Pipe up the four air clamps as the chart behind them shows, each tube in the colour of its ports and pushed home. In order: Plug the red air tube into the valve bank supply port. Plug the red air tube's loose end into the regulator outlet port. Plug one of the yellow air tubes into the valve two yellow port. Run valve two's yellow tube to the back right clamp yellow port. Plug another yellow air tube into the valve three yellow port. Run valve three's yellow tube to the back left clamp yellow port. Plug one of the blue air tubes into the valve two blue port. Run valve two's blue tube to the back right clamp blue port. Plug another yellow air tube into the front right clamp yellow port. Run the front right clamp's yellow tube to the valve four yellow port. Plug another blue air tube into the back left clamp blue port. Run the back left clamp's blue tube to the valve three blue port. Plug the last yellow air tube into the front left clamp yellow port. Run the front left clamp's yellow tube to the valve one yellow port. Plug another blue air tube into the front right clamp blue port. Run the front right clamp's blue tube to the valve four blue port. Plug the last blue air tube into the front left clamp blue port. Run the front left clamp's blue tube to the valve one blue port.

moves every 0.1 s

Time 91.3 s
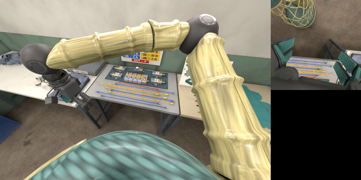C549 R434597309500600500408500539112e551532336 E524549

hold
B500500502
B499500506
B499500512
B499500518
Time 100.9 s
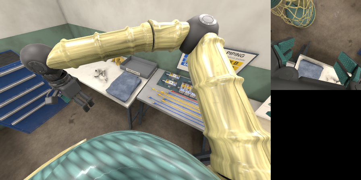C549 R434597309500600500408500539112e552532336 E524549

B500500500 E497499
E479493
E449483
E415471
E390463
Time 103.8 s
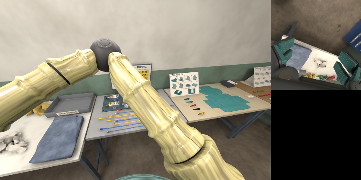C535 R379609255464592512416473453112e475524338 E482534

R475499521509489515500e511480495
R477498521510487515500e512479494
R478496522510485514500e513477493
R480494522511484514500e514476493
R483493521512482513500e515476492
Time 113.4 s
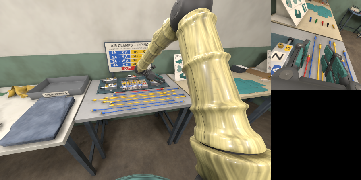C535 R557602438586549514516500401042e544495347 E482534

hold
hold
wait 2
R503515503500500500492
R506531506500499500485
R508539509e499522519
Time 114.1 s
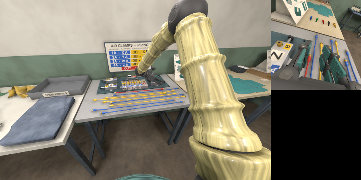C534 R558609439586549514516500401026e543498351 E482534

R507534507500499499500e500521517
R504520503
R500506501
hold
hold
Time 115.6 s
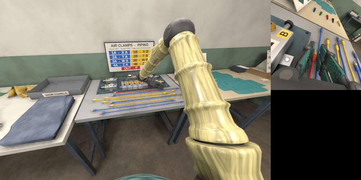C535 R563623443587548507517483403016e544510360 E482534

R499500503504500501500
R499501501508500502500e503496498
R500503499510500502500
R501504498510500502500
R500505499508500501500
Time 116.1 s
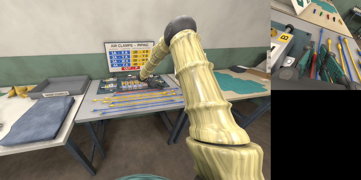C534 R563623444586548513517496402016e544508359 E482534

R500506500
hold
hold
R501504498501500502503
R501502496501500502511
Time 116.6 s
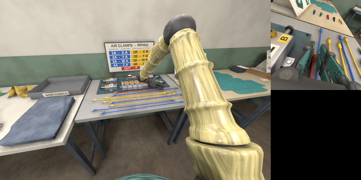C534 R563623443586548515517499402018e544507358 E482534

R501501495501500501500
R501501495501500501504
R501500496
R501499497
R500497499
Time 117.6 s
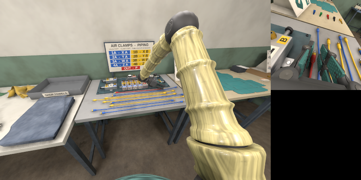C535 R563622442586549515518500402020e544506357 E482534

R500507500e500504503
R500506500
R500506500
hold
hold
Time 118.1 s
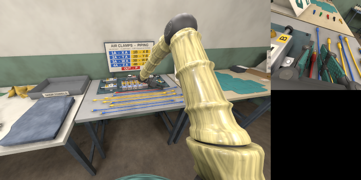C534 R563623443586548515518500402020e544507358 E482534

R500501500
R500497500
R500497501
R500497501501500501495
R500499502
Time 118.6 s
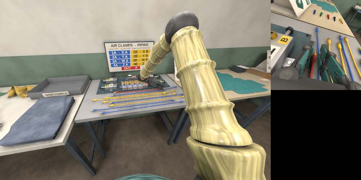C535 R563622443586549516518501402015e544506357 E482534

R500501502500500500500
R499503501
R499504500
R500504500
R500505500
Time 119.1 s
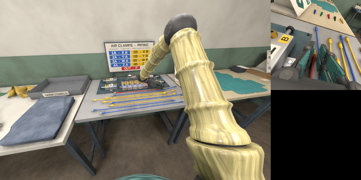C534 R563623444586549516518500402015e544507358 E482534

hold
R500505500
hold
hold
R500504501496500500500
R500503502491500499500
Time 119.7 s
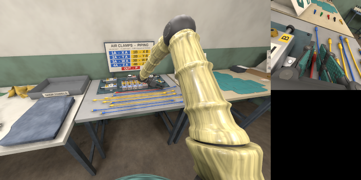C534 R563623444587548513518495402015e543508359 E482534

R500503502491500499500e505508505
R500502501493500500500
hold
R500501500499500500500
hold
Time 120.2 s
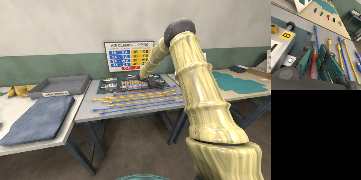C534 R563623444587548509518487403015e545510360 E482534

hold
hold
hold
hold
hold
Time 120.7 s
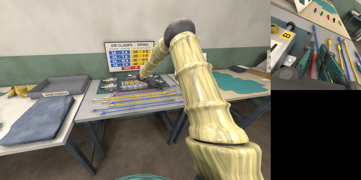C535 R563623444587548509518487403015e545510360 E482534

hold
hold
hold
R500501500500500500485
hold
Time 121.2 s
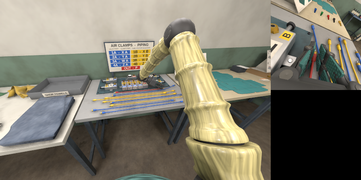C535 R563623444587548509518487402013e545510360 E482534

hold
hold
R500499500
R499489499500500501500
R497476499500501504500
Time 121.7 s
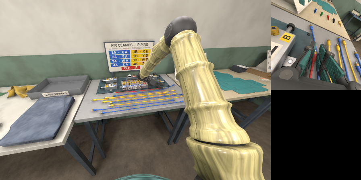C535 R563620444586549509518487403012e545509359 E482534

R494462498499502509500e523475483
R491455498498502514500e535471478
R492453498498502518500e541473476
R496455501499502518500e542479478
R510460510499502514500e538489486
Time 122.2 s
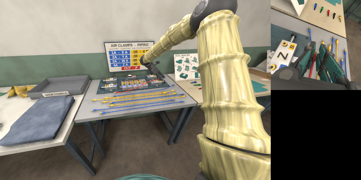C534 R560596444570571505518489402012e563496348 E482534

R521467519499503509500e528500496
R504481525499507504500e501512511
R478492527500511502500e476521523
R460499521501511504500e471521522
R458500511501510509500e483517515
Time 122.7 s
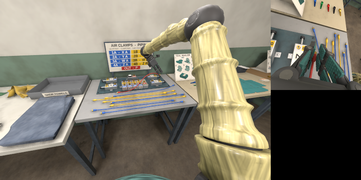C535 R553589456561579494503489401012e562502354 E482534

R471499504502508514500e503509507
R482501503503506517500e521504502
R490502502503505519500e530503498
R493502500502504519500e533503497
R493501500502504519500
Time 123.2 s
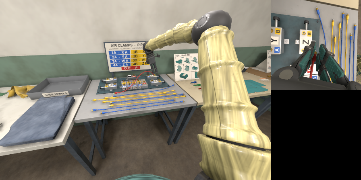C535 R544590457533594491496492400012e570506355 E482534

R492501500503504519500
R491503500503504519500
R490503500503504519500
R488503501503504519500
R487503501504504519500
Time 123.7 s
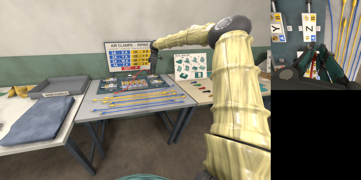C535 R539591458498600495491495401012e587509354 E482534

R485504501504504519500
R485504501504504519500
R484506501504503519500
R484508501504503519500
R484509501504502520500
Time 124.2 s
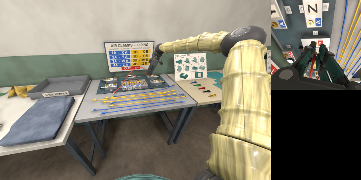C535 R530595459464593502486497401012e604516352 E482534

R485509502504502518500
R491506501503501511500
hold
R498499498500500501500
hold
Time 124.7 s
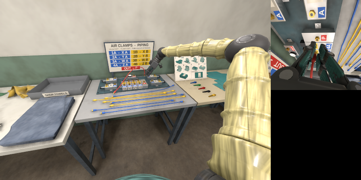C535 R527596459451587505485498401012e611523352 E482534

hold
hold
hold
hold
hold
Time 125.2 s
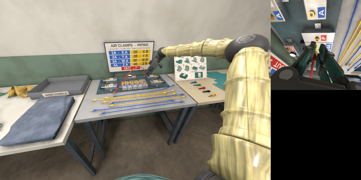C535 R527597459451587505485498401012e611523352 E482534

hold
R498513499e501507503
R497526498499501499500e500511506
R498528499498501499500
R499521499
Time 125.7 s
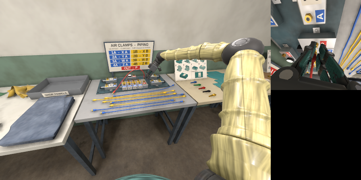C535 R527606459452588504484496401012e611526353 E482534

R499513499
R499509499
R499506500
R499504500
hold
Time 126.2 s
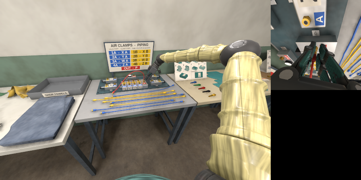C534 R527610459452587504484496401012e611528355 E482534

hold
hold
R499508499
R498513499
R498514499
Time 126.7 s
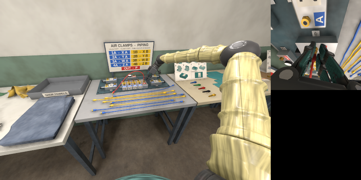C534 R526611459451587505484497401012e612529355 E482534

R498516499
R500516499
R502512499
R501511499
R500510499
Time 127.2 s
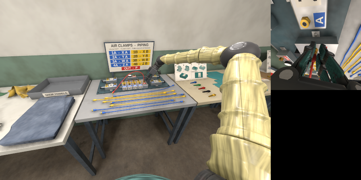C534 R526612459450586505484497401013e612530356 E482534

R500505499
R501499499
R501498499
R501498499
hold
hold
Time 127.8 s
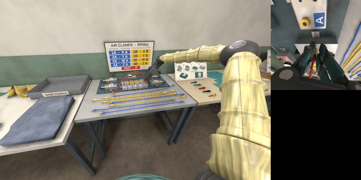C535 R527612459452588504484496401013e611528355 E482534

R500499499500500500500
hold
hold
hold
R500499499500500500500
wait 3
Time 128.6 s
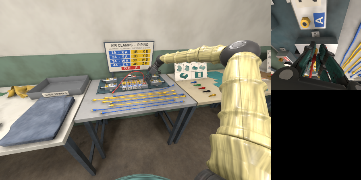C535 R526612459452587505484497401013e611528355 E482534

hold
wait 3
R499499499500500500514
hold
hold
R500500500
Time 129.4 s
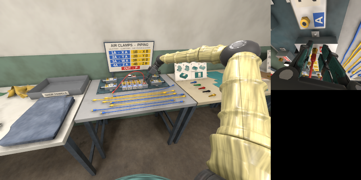C535 R526612459452587505484497401027e611528355 E482534

hold
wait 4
R499499499499500499500
hold
hold
hold
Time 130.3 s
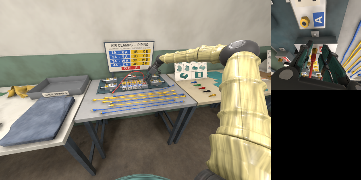C535 R526612459452588504484496401027e611528355 E482534

R505490496500508500500
R511481492500516500500
R517474486500519500500
R521474483499519499500
R528476480497518498500
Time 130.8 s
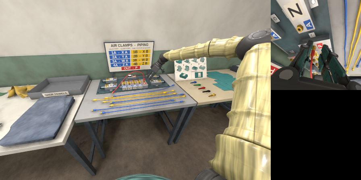C535 R533602454455588516458495409027e617517344 E482534

R534477476495518498500
R535481475491517497500
R531487476488515497500
R514492478487514496500
R496494477486513496500
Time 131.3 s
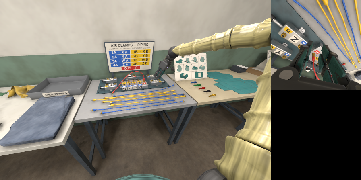C535 R549594441464592514432485428027e620503330 E482534

R475495478486513496500e470478502
R461496479486514496500e462479507
R455497479486514496500
R453498479486513497500
R453497479487513497500
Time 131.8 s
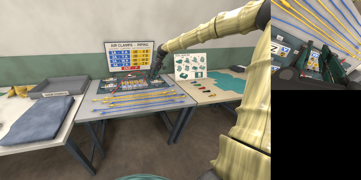C535 R530592429472596498415474454027e600492332 E482534

R455497480487514497500
R455498480487514497500
R454498481487514497500
R454498483487514497500
R453500485487513497500e463501511
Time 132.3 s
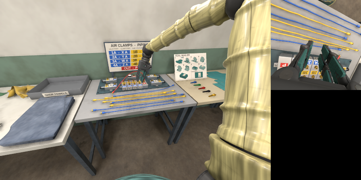C535 R505591418476595482405473485027e575485335 E482534

R454503492487513498500e464507516
R455507499487514498500e461511519
R453510505487514498500
R452512508487514497500
R453512510487514497500
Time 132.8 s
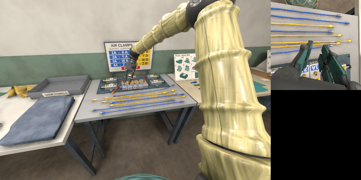C535 R480595417475590465404479517027e553492345 E482534

R453513509487514498500
R453513509488514498500
R454514510488514497500
R458518509488514497500
R464524508489513498500
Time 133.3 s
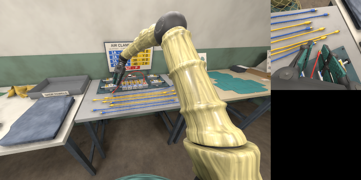C535 R455603422469582451411493545027e532508357 E482534

R477530506491511499500
R490533503493508499500
R498521501497505500500
R500507501
hold
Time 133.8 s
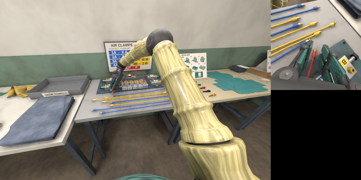C535 R448615424464577447417500556027e527518362 E482534

R501500499500500500500
R500502499500500500494
R496510495501501499500
R492519491501502499500
R494519493501502499500
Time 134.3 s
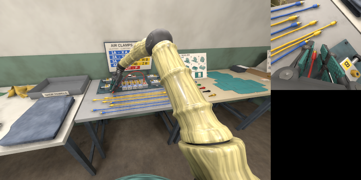C534 R446620422464578448418500557021e526519362 E482534

R498513497
R500505499
hold
hold
R500505499500500499479
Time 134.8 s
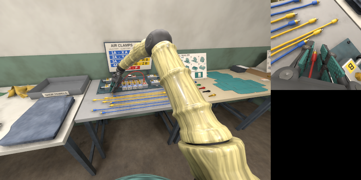C534 R446622421463578450419499558021e525519363 E482534

hold
R500505499499500499500
hold
R501498499
R503487499501499498500
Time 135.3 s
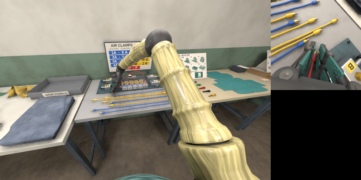C535 R446622421464578450419500558012e525519362 E482534

R508473500505498496500
R516464500509496494500
R521463502512494492500
R523468506514493491500
R524473512514493490500
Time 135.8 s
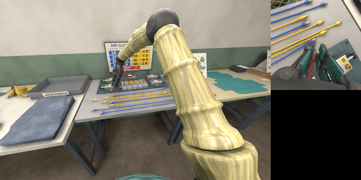C535 R454606422476589462414499552012e525503351 E482534

R523477518515493491500
R522480523515493491500
R523482526515493491500
R522484528516493492500
R522485529516493493500
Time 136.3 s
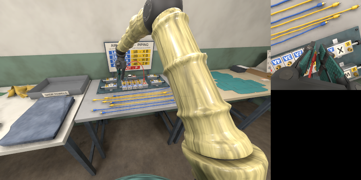C535 R467595435494599487408500540012e521495342 E482534

R523488530516494493500
R523493531517494493500e498492492
R524497532517493494500e500494494
R524501533517493495500e498497496
R524504534517493495500e497499497
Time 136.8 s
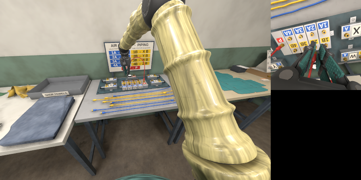C535 R479591452504598517404499528012e520492339 E482534

R524505535517493495500e498500499
R523505538517494496500e499504504
R520507542515493497500
R517508547512493497500
R512508549508495498500
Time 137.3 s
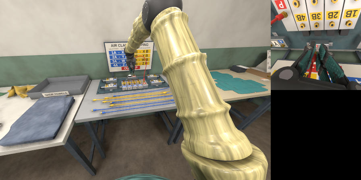C535 R490594474506590544401500515012e520496343 E482534

R509507547505496499500
R506506543
R505504530
R502502514
hold
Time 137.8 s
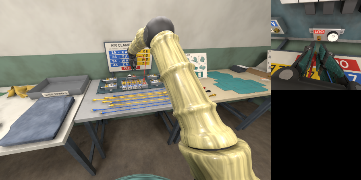C535 R493597493505588547401500512012e523510355 E482534

hold
hold
R498515498501500501500
R496527496502500501500
R496528497
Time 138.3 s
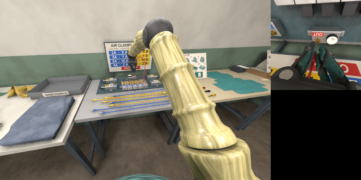C535 R492603492505587549401499512012e522510356 E482534

R497520498
R499514498
R500509499
R499506500
R499504500
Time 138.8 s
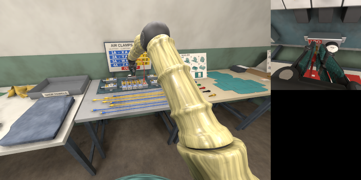C535 R492610491505587549401499512013e520513357 E482534

R500503500
R500503500500500501500
hold
hold
R500507501
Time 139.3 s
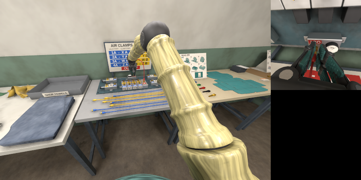C534 R492610492504586550401498512012e520513357 E482534

R500513502
R500515502
R500515502
R499515500
R499514498
